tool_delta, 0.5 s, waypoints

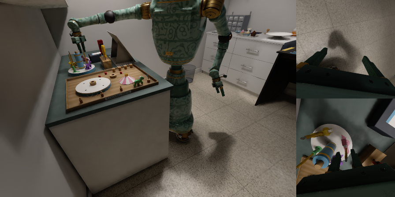R -591 276 1217, 1 100 -1, 33 0 94, 32. L 622 691 1061, 33 89 -32, -10 -31 -95, 110. Base. Camera 1233, -4 55 83, 100 6 0

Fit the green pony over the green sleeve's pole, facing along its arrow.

R458485448499497480500 L500500500 B500500500
